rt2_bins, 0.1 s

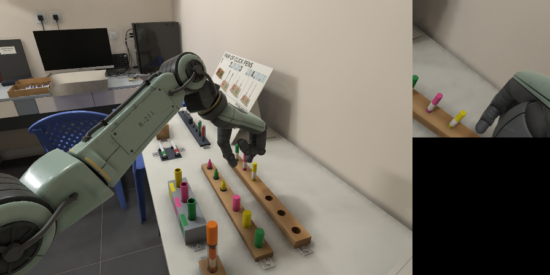R 477 515 121, 6 2 -100, 92 39 7, 10, tips 19 35 148, 21 77 150, 8 52 89, -13 48 80. Camera 435 -18 450, -7 89 -45, 100 7 -2

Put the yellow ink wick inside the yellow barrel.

0 136 137 124 128 128 128 232 128 128 128 128 128 128 128 128 128 128 128 128
